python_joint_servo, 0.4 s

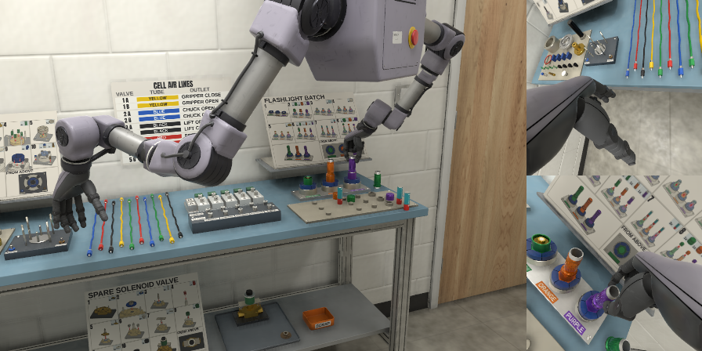R joints -60 76 98 -26 -19 118, 294 -551 987, 0 0 -100, 95 -32 0, 13, tips 15 26 124, 22 65 126, 5 44 74, -11 40 66, -27 38 59. L joints 17 27 85 26 -87 3, 492 451 1021, -37 -5 -93, -93 -7 37, 96, tips 15 12 123, 26 -105 124, 5 -106 125, -16 -106 122, -40 -102 103. Torso joints 661. Base. Camera -441 945 1402, 60 -75 -28, -79 -61 -3
right.servo_j([-1.052, 1.326, 1.707, -0.459, -0.332, 2.054])
right.gripper.move(0.013)
right.move_thumb(0.015, 0.026, 0.124)
right.move_index(0.022, 0.065, 0.126)
right.move_middle(0.005, 0.044, 0.074)
right.move_ring(-0.011, 0.040, 0.066)
right.move_little(-0.027, 0.038, 0.059)
left.servo_j([0.305, 0.468, 1.477, 0.462, -1.524, 0.045])
left.gripper.move(0.096)
left.move_thumb(0.015, 0.012, 0.123)
left.move_index(0.026, -0.105, 0.124)
left.move_middle(0.005, -0.106, 0.125)
left.move_ring(-0.016, -0.106, 0.122)
left.move_little(-0.040, -0.102, 0.103)
torso.move(0.661)
base.move(0.000, 0.000, 0.000)

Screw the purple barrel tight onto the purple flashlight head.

right.servo_j([-0.934, 1.170, 1.815, -0.151, -0.541, 1.722])
right.gripper.move(0.000)
right.move_thumb(0.015, 0.036, 0.123)
right.move_index(0.021, 0.055, 0.123)
right.move_middle(0.005, 0.044, 0.071)
right.move_ring(-0.011, 0.040, 0.063)
right.move_little(-0.027, 0.038, 0.057)
left.servo_j([0.306, 0.468, 1.476, 0.462, -1.523, 0.045])
